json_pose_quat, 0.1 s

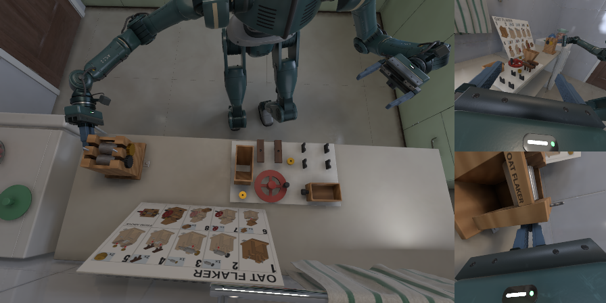R 405 -668 112, 96 -1 -26, 26 -6 96, 9. L 389 218 190, 35 -93 -7, -93 -34 -10, 110. Base. Camera 673 -250 739, -29 2 -96, 14 99 -2
{"right": {"position": [0.405, -0.668, 0.112], "rotation": [0.417, 0.580, 0.543, 0.441], "gripper": 0.009}, "left": {"position": [0.389, 0.218, 0.190], "rotation": [0.359, 0.579, -0.447, 0.580], "gripper": 0.110}, "base": [0.000, 0.000, 0.000]}

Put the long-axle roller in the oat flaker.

{"right": {"position": [0.403, -0.668, 0.108], "rotation": [0.415, 0.582, 0.540, 0.445], "gripper": 0.000}}
